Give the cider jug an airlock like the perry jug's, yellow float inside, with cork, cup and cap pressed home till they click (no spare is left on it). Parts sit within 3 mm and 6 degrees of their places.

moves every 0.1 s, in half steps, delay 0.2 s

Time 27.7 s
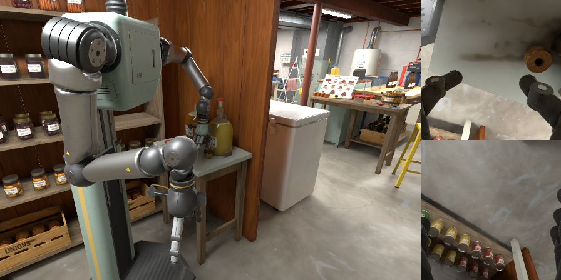C520 R486610367500600499517501598126t500425645i523574647m500574647r477574647e408583401 L492624549500600500550500586060t500540645i523399630m500462647r477399630e462502597

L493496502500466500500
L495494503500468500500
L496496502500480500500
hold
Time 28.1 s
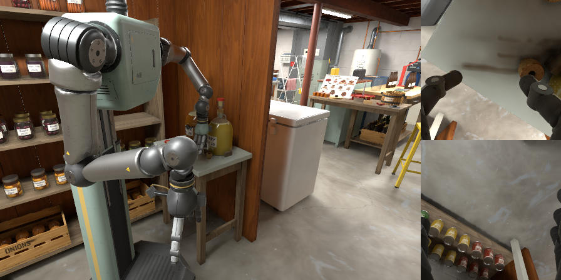C520 R486610367500600499517501598126t500425645i523574647m500574647r477574647e408583401 L491624550500600500526500597060t500540645i523399630m500462647r477399630e461502597

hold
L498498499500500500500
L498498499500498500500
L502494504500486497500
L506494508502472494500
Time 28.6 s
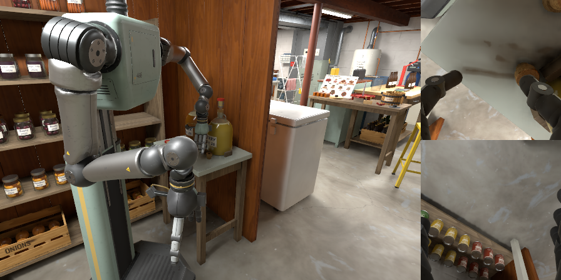C520 R486610367500600499517501598126t500425645i523574647m500574647r477574647e408583401 L491624551500600500517500599060t500540645i523399630m500462647r477399630e460501597

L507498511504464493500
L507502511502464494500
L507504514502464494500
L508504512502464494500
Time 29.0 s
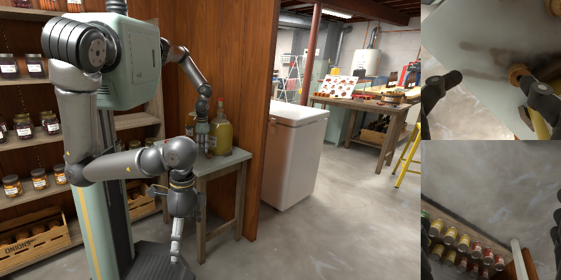C520 R486610367500600499517501598126t500425645i523574647m500574647r477574647e408583401 L492623552503600502499498600060t500540645i523399630m500462647r477399630e459501598

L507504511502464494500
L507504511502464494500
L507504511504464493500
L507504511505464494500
